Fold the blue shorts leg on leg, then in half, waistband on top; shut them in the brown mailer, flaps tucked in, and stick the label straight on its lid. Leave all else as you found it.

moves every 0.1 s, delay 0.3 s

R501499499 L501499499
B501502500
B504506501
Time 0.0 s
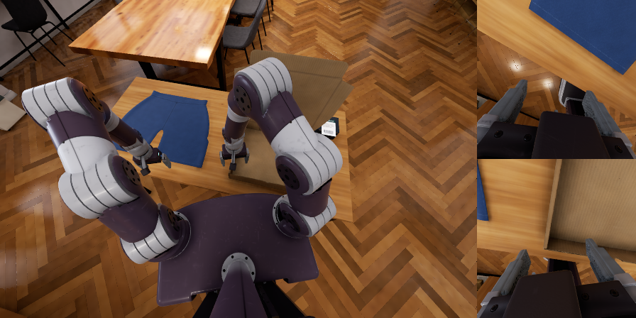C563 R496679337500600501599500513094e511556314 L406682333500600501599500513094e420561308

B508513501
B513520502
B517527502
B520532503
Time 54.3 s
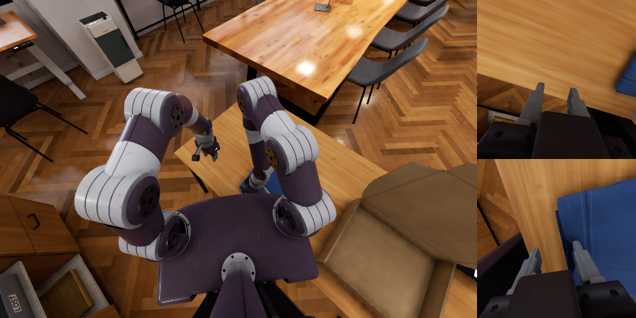C563 R512700301484597482565524572054e511579333 L467681346501600500584500446040e459565308

R504485524503494499500
R505485525504493498504e513479491 Le500500501
R505487523504494498500
R504489521504494498504
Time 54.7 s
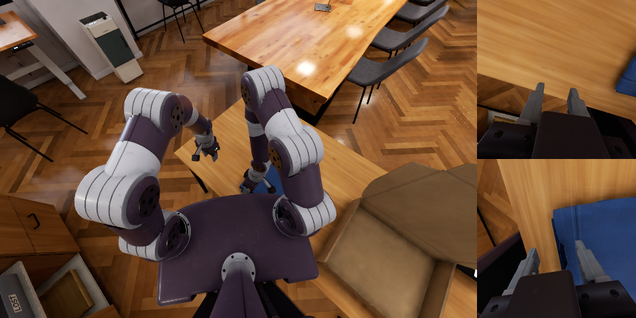C563 R512694309486598484561521576062e515569331 L467681346501600500584499446040e459565308

R503491516503496498500
R502494510502497499500
R501497505
hold
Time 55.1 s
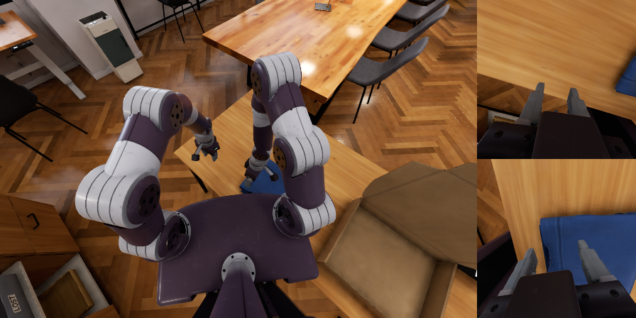C563 R515688320490599489553515583070e520560328 L467680346501600500584500446040e459564308

hold
hold
B500500498
B499501490
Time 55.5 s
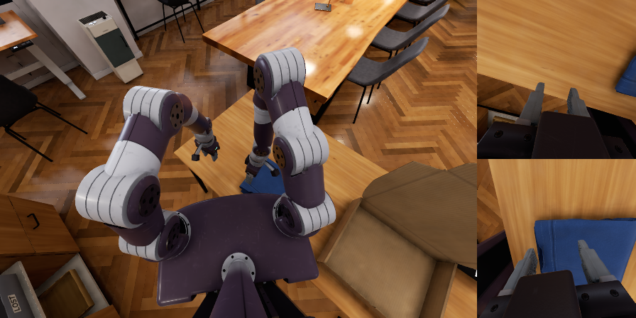C563 R515687322491599489552514584070e520559328 L467680346501600500584500446040e459564308

B498502479
B497504468
B496505458
B494506448
B493506440
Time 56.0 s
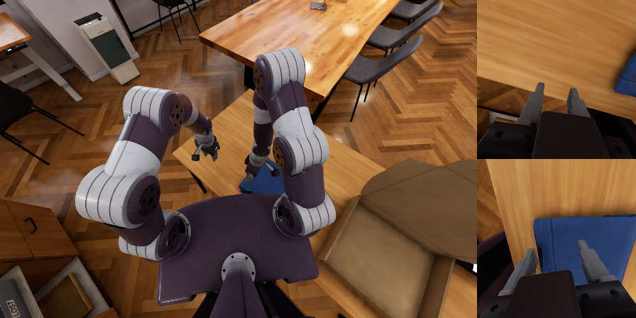C563 R515687322491599489552514584070e521559327 L467680345501600500584499446040e459564308

B493507434
B493508428
B493509424
B492509419
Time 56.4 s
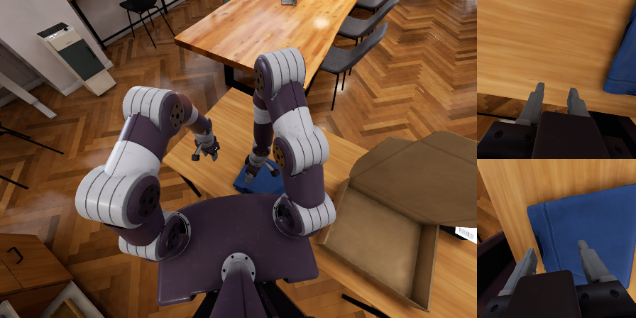C563 R515687322491599489552514584070e520559328 L467680345501600500584499446040e459564308

B492509419
B492509419
B492509422
B493508426
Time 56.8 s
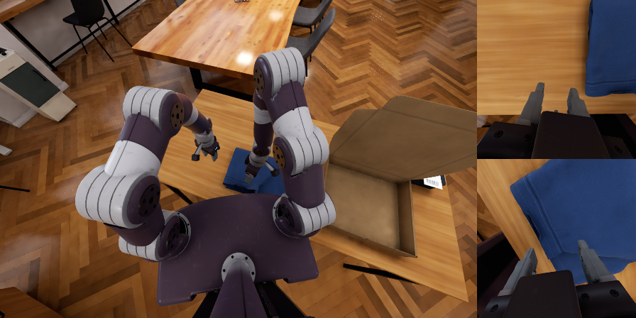C563 R515687322490599489552514584070e523559326 L467680346501600500584499446040e460564308

B493508430
B494507436
B494506444
B495505453
